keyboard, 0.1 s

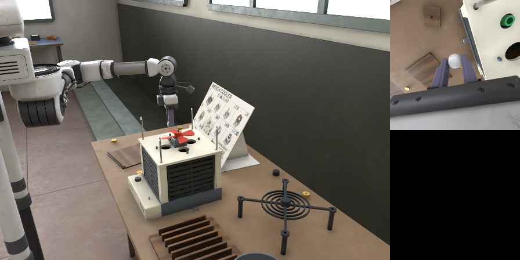R -107 507 1259, 1 100 0, 25 0 -97, 25. Base. Camera 725, -1 40 92, 100 2 0

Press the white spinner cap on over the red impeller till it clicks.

> d5 r15 s19 x11
